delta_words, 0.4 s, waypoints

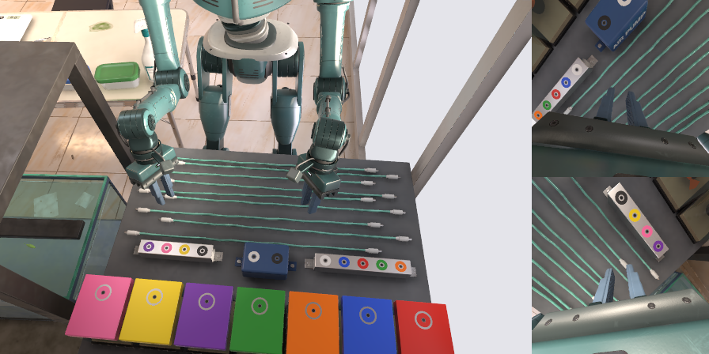R -257 780 436, 10 94 -31, -55 -21 -81, 22. L 100 783 412, -13 95 -30, -46 21 86, 22. Base. Camera 881, -1 85 53, 100 1 0

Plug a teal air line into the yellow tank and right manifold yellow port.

R left 29 down 6 near 30 tipaway 9 ccw 14 tipleft 19 L right 60 down 5 near 34 tipaway 9 cw 10 tipright 19 B500500500
